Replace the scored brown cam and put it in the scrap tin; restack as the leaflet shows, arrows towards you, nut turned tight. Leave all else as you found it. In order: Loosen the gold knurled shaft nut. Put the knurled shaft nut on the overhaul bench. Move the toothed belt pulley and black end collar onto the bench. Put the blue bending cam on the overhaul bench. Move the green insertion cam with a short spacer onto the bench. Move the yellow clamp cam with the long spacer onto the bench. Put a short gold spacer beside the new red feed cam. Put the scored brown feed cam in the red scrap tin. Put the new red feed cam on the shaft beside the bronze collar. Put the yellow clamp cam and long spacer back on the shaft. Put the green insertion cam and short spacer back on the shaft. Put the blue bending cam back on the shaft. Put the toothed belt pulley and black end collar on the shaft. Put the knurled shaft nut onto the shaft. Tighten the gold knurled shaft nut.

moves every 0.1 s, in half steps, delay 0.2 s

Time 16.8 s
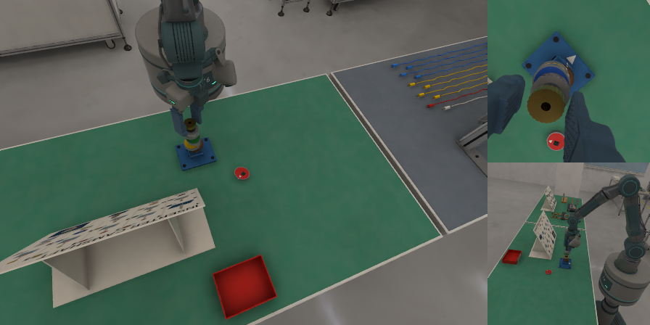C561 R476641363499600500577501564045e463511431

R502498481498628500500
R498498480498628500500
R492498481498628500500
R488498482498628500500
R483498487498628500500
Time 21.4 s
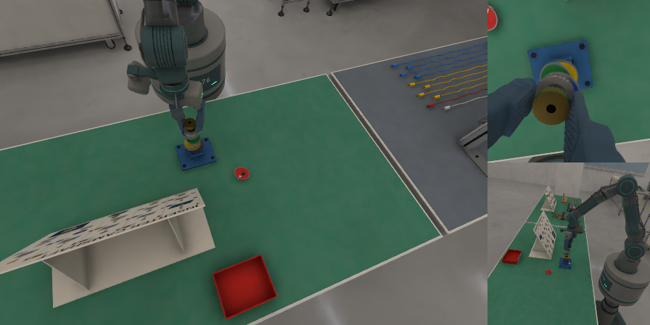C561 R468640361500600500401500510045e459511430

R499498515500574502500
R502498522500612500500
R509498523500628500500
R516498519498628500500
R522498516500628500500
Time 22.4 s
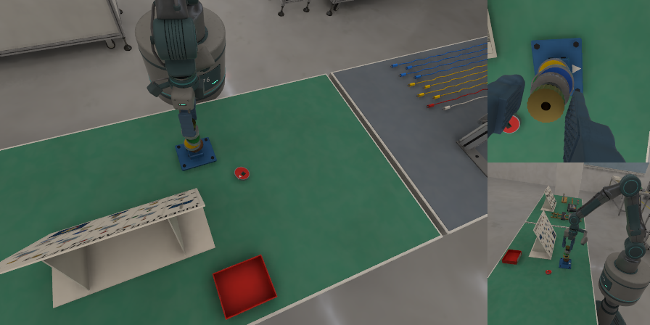C561 R473640365500600500520500598045e461510433

R515500485498628500500
R511500483498628500500
R508498480498628500500
R502496481500628500500
R498498480500628500500
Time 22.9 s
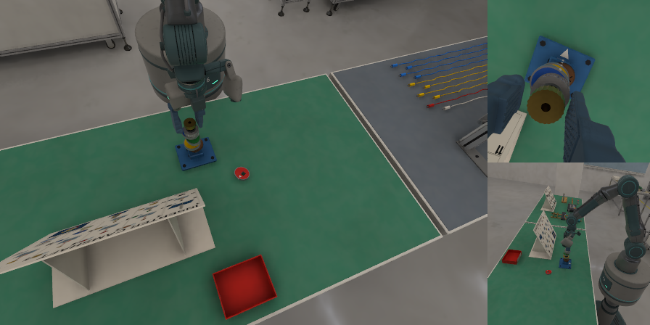C561 R477641361500600500597500525045e463512429

R492498481498628500500
R488498482498628500500
R483498487498628500500
R480500492498628502500
R479498498498628502500
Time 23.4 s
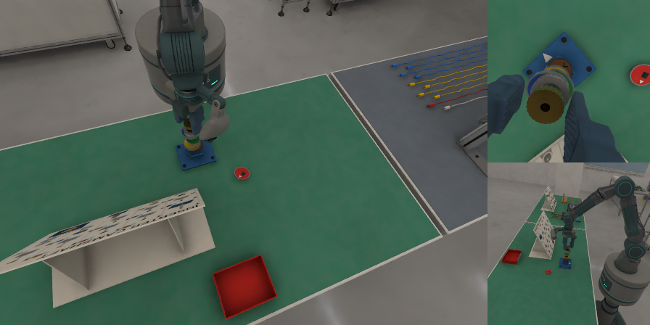C561 R476641356500600500564500423045e462513426

R479498506498628502500
R484496510498602500460
R491498508500554500460
R499498504500516500460
R500498502500500502490
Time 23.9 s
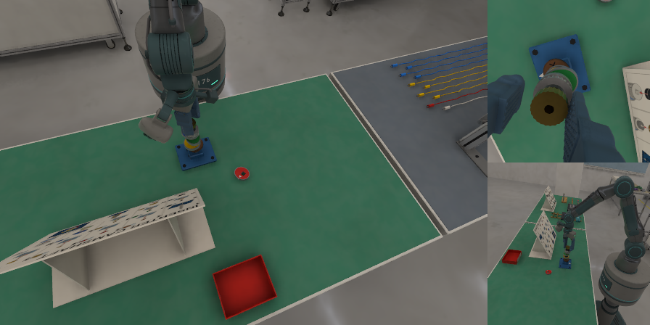C561 R471641356500600500470500405036e460513426

R500498502500498500490
R500498502500498500490
R504498501500472500500
R513498501500426500500
R517498503500388500500
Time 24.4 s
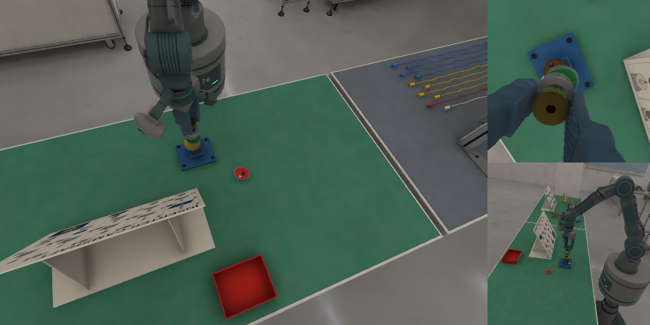C561 R471641356500600500469500405033e461513426

R520498506500374498500
R519498510500372498500
R517498513502372498500
R514498518502372498500
R510498520502372498500
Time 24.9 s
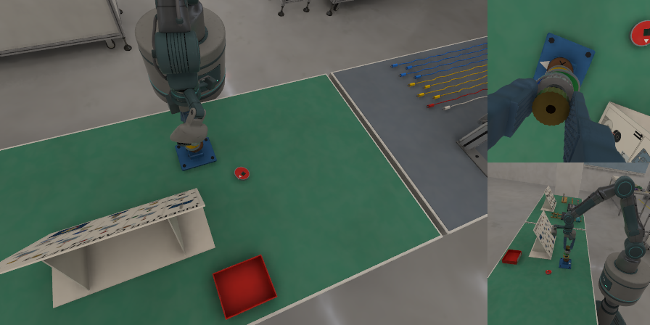C561 R475641357499600499562500421033e462513427

R506498521502372498500
R502498522502372498500
R499498523502372500500
R494498522502372500500
R492498520502372500500
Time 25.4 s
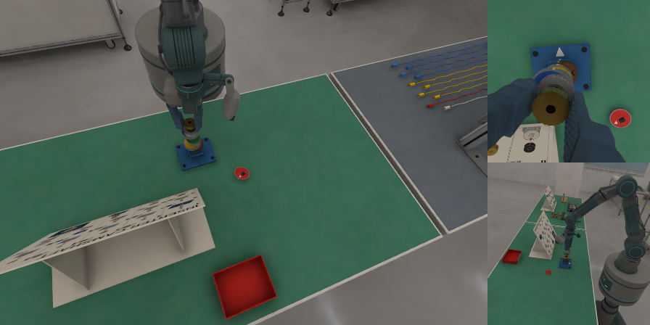C561 R476641361500600499598501522033e463511430

R487498517502372500500
R484498513504372499500
R484498510502372502500
R483498506502372502500
R482496502502372502500
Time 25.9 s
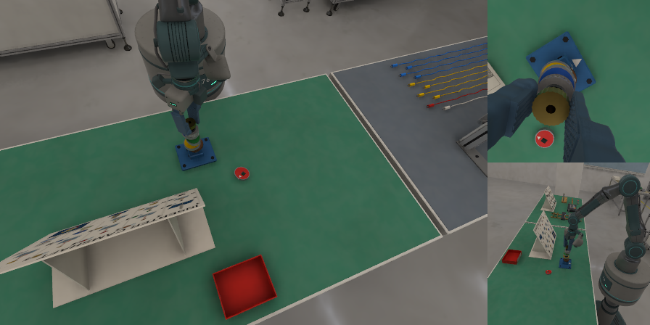C561 R473641364500600499523501597033e461510432

R483496497502372502500
R485494495502372502500
R488494490500372502500
R491492488500370502500
R494492491500398502500
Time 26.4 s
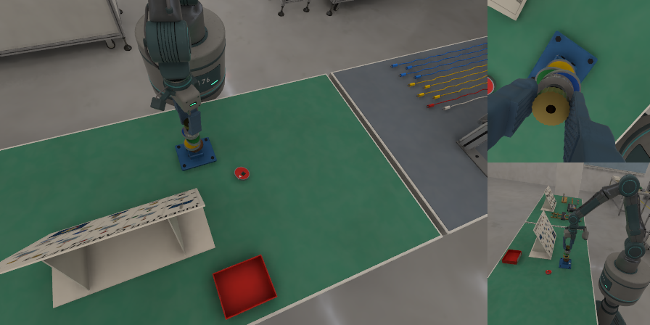C561 R469641362501600500422501563033e459511431

R497492496500446502500
hold
hold
hold
R499492504500500500512
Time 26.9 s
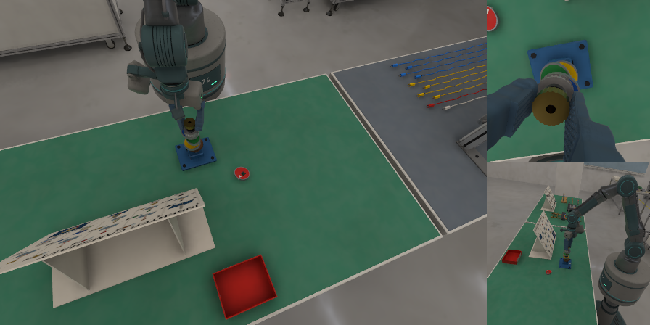C561 R468641360500600500400500510033e459511430

hold
hold
hold
hold
hold
R499498506500528500500
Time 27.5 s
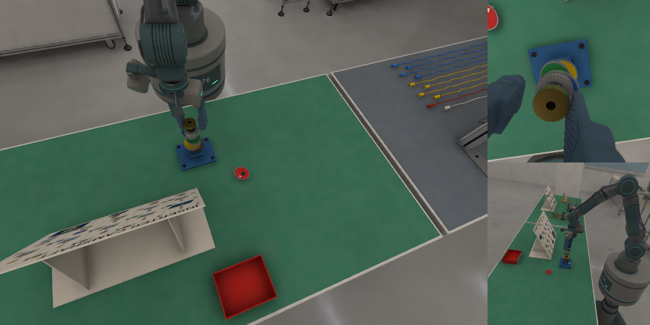C561 R468640361500600500400500510045e459511430

R499498516498574500500
R502496522498610502500
R509496523500624502500
R516498519500626500500
R519498514500626500500
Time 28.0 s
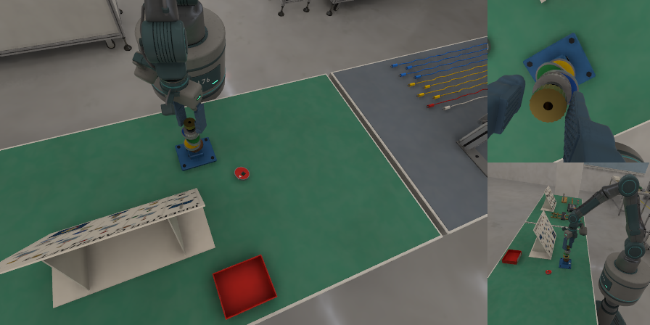C561 R468640363500600500420500559045e459510432

R522496510500626500500
R522496506500626500500
R522498499500626500500
R522498496500626500500
R520498490498626500500
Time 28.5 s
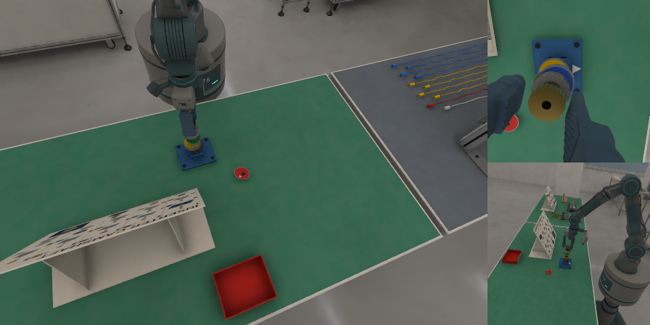C561 R473640365500600500517500599045e461510433

R516498489498626500500
R513498485498626500500
R509496482500626500500
R504496481500626500500
R498498480498626500500
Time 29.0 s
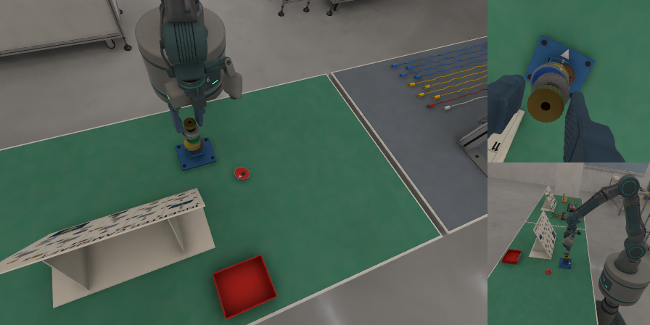C561 R477640362499600500596501530045e463512430

R492498481498626500500
R488498482498626500500
R485496485498626500500
R482498491498626502500
R481496496498624502500
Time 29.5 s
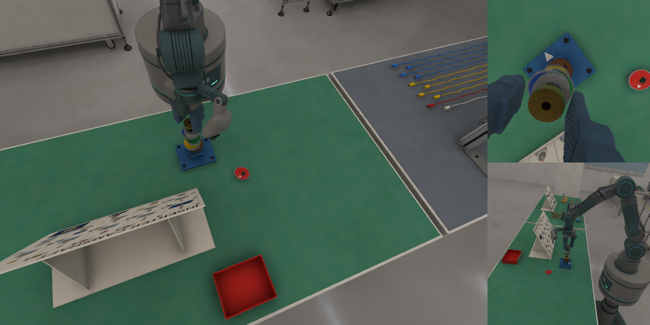C561 R476640356500600501569500428045e462513426

R480498504498624500500
R483496508498600500460
R491496508500554500460
R499496504500514502460
R502498502500500502490
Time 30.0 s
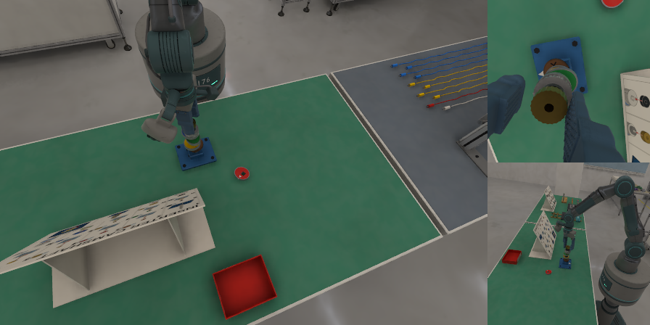C561 R471640356501600500478500402035e460513427

R502498502500498500490
R502498502500498500490
R506498501500472500500
R513498501500426500500
R517498505500388500500
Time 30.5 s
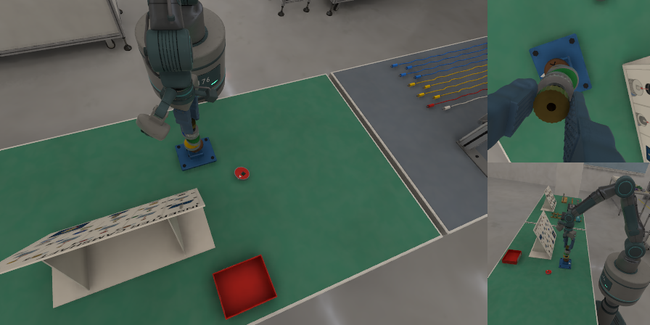C561 R471640356500600500477500403033e461513427

R520498508500374498500
R519498510502372498500
R517498515502372498500
R514498518502372498500
R510498520502374500500
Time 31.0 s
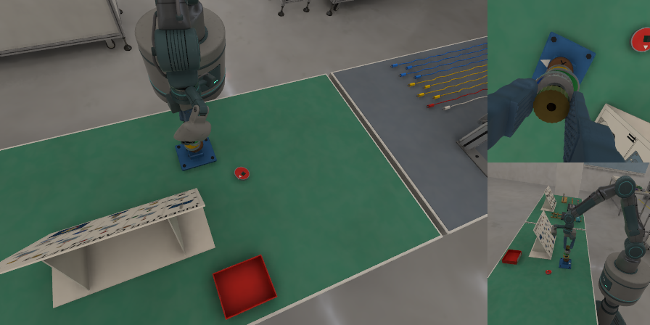C561 R475640357500600499567500426033e462512428

R506498521502374500500
R502498522502374500500
R499498523502372500500
R494498522502372500500
R490498519502372500500
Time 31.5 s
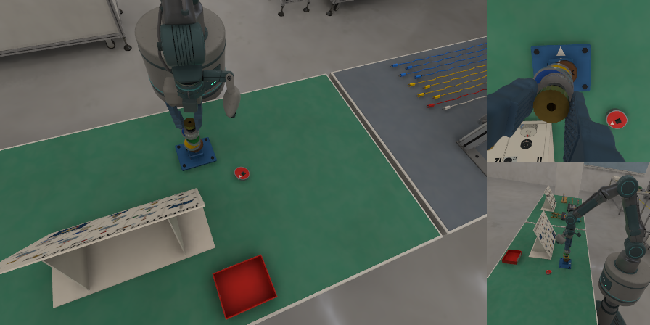C561 R476640361500600499597500526033e462511431

R487498517502374500500
R484498513502374502500
R484498510502374502500
R483498506502374502500
R482498502502374502500
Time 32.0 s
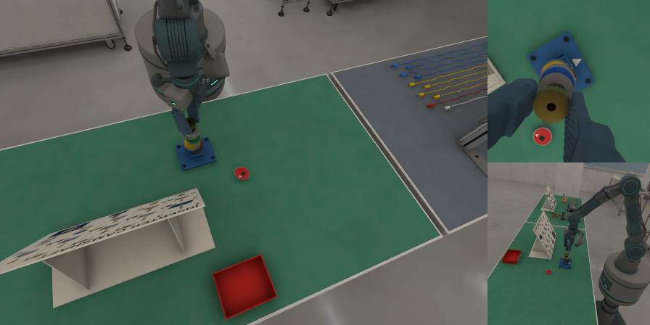C561 R473640364500600499520501598033e461510433

R483496497502372502500
R486496493500372502500
R488494490500374502500
R491492488500374502500
R496492491500400500500
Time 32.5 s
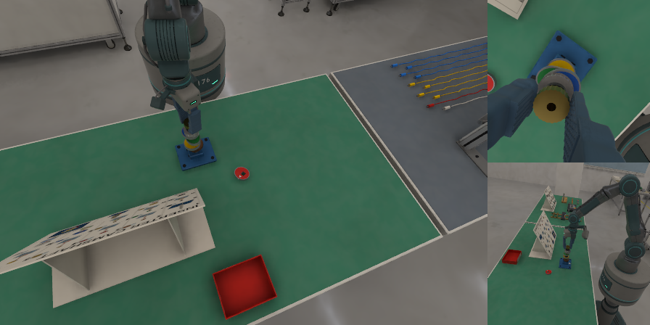C561 R469639362501600500421501562033e459510432

R497492496498448500500
R500492500498486500500
hold
R500498502500500500500
R498496502
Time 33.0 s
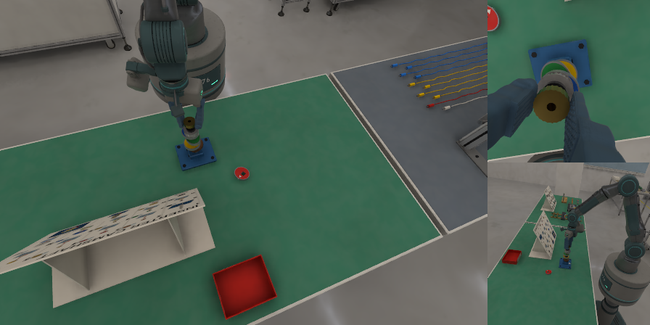C561 R468639361500600500401500510033e459511431

R498486502
R503474504500502500500
R517458505500512500500
R536450505500528500500
R568464504500560500500
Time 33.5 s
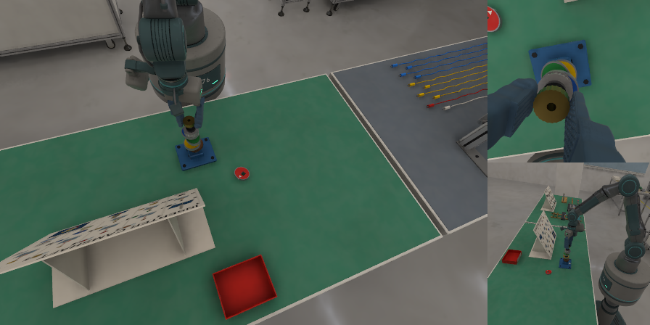C561 R468636361500600500401500511033e459510433

R595490507500586500500
R606514509500600500500
R602528508500602500500
R594544509500606498500
R589556508498612498500
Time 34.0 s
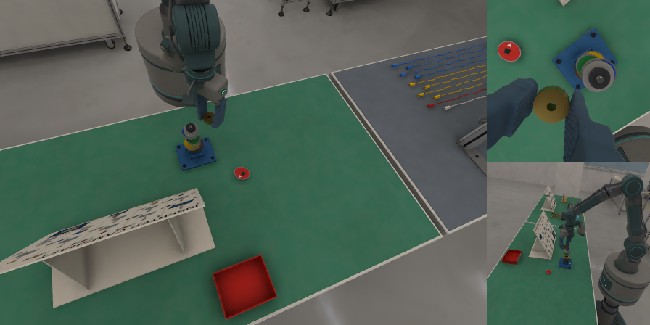C561 R488632361499600500427499568033e467511433

R589566508498614498500
R594570509498612498500
R596572509500612498500
R595570507498612498500
R593572507498614498500
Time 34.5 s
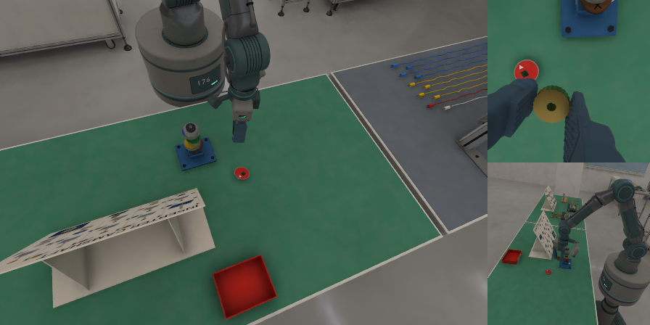C561 R512648362499600500515500599033e482519423

R589572508498610498500
R577572507498598498500
R558572504497578496500
R535574503497546496500
R517572503
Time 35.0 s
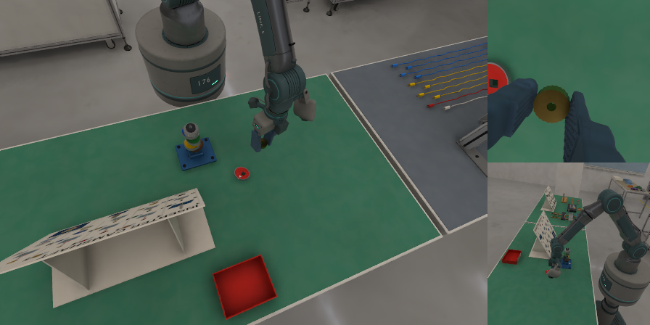C561 R534666364499600501588501548033e497532414

R506554501
R500530500
R498510500
R496502503500500500510
R498500502
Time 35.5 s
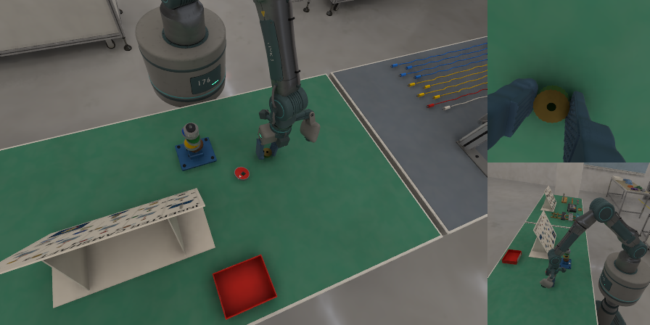C561 R537680364500600500593500536033e502540410

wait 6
R498498500
hold
hold
R502484502
R503468504500500500512
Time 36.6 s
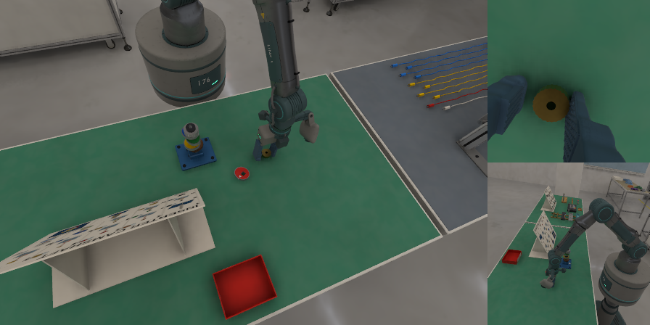C561 R537680364500600500593500536043e502540409

R495440503
R478424502
R453418500500500498500
R428424499502500498500
R416428497502500498500
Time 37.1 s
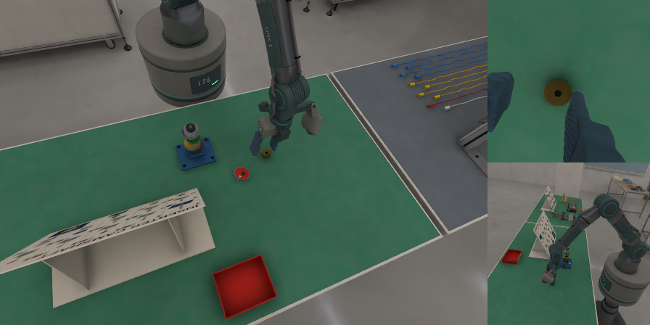C561 R533667364501600500593500536055e496531415

R414428497502500498500
R416428499
R416428499502500498500
R416430499
R414430497504500499500
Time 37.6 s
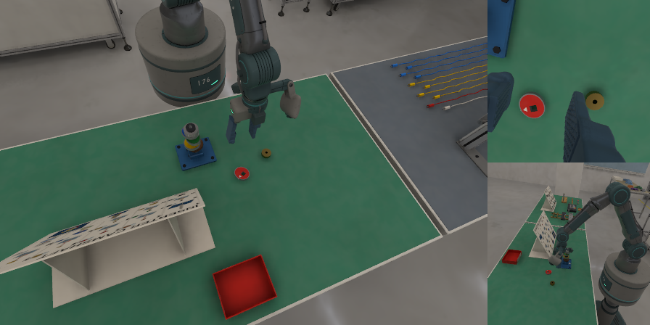C561 R512649363504600500593497536055e479518424

R412434500504500499500
R410440498502500498500
R406456499
R406476499502500500500
R426510499
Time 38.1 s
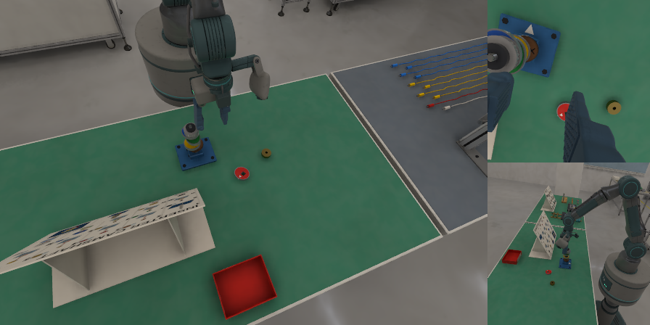C561 R490634363506600501593494536055e465510433

R451540498
R478560501
R490558502
R495540503
R492522502500500500494
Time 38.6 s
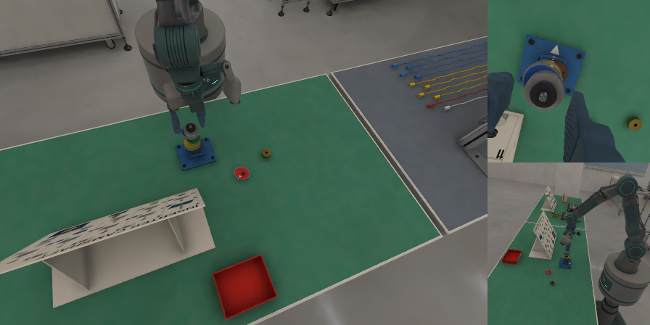C561 R478643362506600503593493536055e462513428

R494508501
hold
R500500502
R498500502498500500460
R498498502498500500460
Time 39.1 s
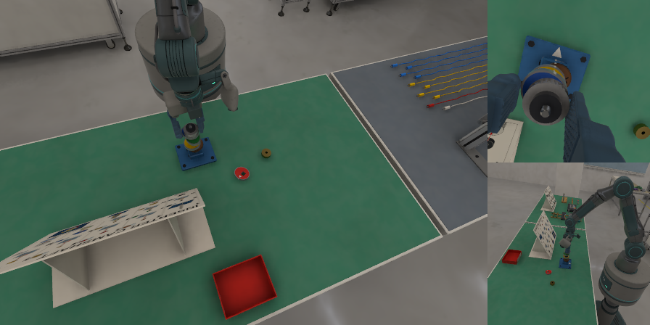C561 R477647362507600503593493536049e462514425

R500498502500500500490
R500498502500502500490
R500498502500502500490
hold
hold
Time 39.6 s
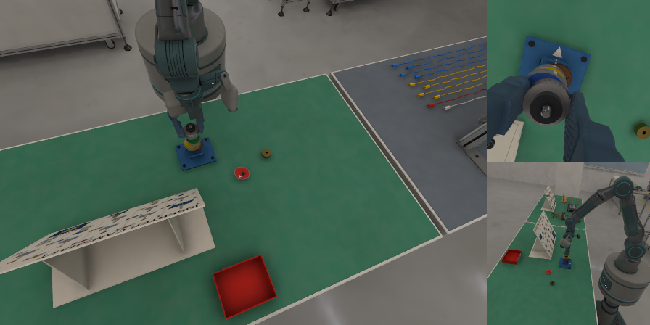C561 R477647362507600503593493536040e462514425

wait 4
R501498504
hold
hold
R501484504
R501468504
R501444504
R503430504
R514428507
R529438512
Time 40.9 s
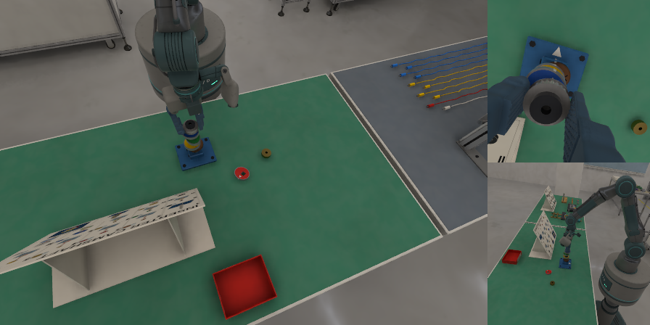C561 R477640362507600502593493536040e461511431

R552468522
R567502529
R570534531
R561552526
R550564524
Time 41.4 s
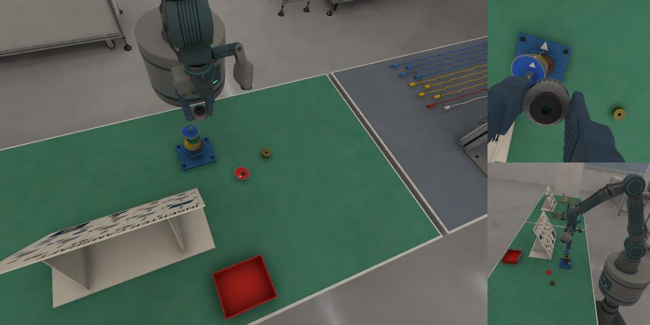C561 R488632366506600503593494536040e465509436

R543572522
R541574518
R539574519
R539574519
R539576519
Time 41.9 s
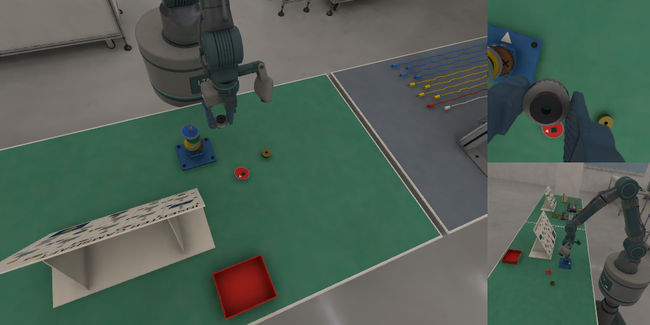C561 R501649371506600503593493536040e474515426

R534580515
R528584515
R519582510
R509572506
R502548502
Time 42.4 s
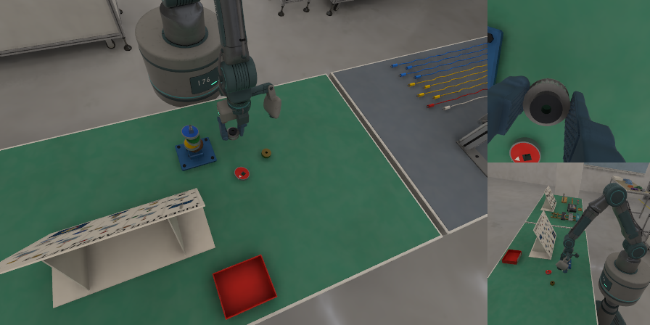C561 R509670374506600503593493536040e484526414

R498524502
R498508502
R498502502498498500512
R500500502
R500498502500500500500
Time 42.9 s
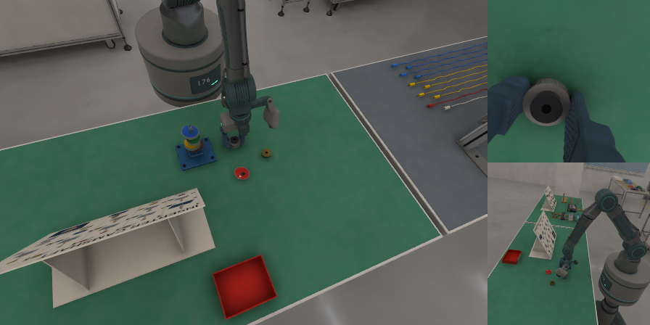C561 R510680375507600503593493536040e486530410

hold
hold
hold
R503482504
R505462503500500500509
R498430502
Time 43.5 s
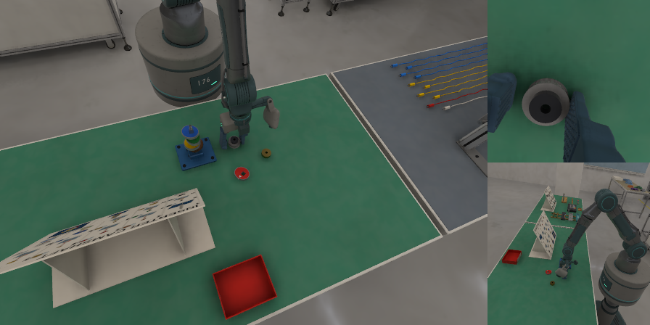C561 R510680375507600503593493536053e486530410

R487406499
R474390491
R463388487
R458390486502500498500
R456392487
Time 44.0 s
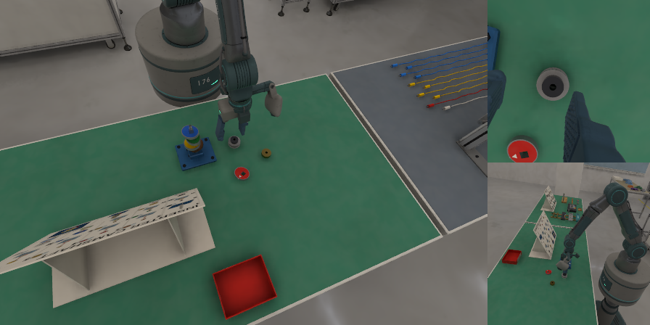C561 R507660374507600502593493536062e477517424

R447398482
R434410475
R416438468502500500500
R405468465
R416510470502500500500
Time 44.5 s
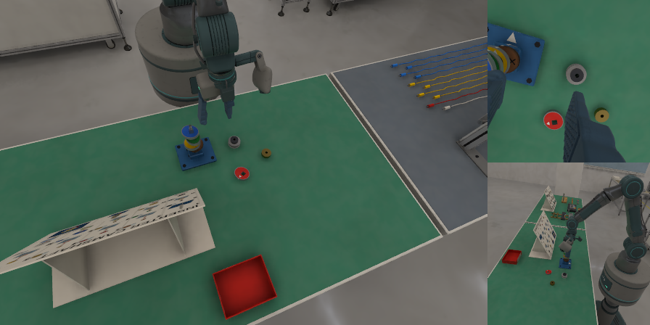C561 R494635369508600502593491536062e465509436

R439542480
R469570490
R487576499
R495556503
R492528502498500500494
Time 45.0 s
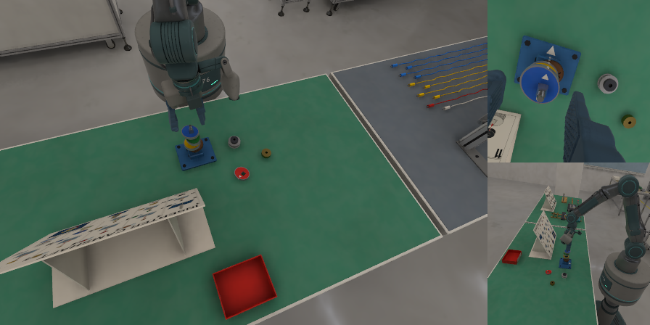C561 R478643363509599504593490536062e461513427

R494508499
R496502501
hold
R500498502500500500460
R500498502500500500460
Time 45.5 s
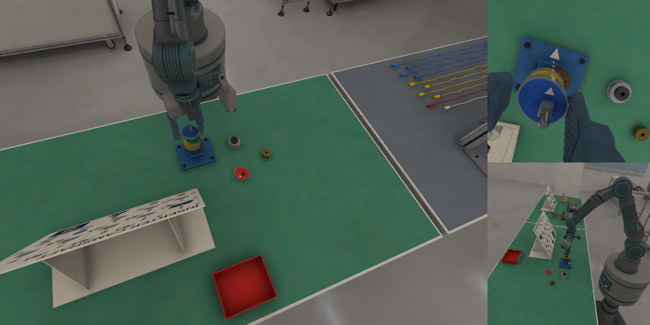C561 R477649363509600503593490536056e461514424

R500498502500500500490
R501498504500500500490
R501498504500500500490
hold
hold
